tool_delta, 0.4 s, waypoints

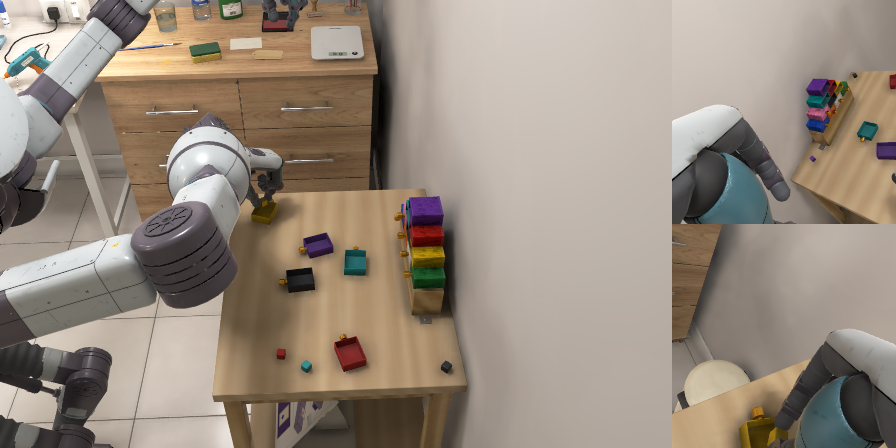R -175 976 1116, 0 100 -1, 81 0 58, 3, tips 21 41 153, 24 73 155, 9 56 81. L -119 625 1299, 0 100 0, -83 0 55, 11, tips 21 -35 153, 23 -80 154, 9 -54 92. Base. Camera 1834, 0 69 72, 100 1 0

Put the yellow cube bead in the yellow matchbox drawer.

R499501501499501500497t501506499i501494498m500500500 L500499500500500500499t500501500i500500500m500500500 B500500500
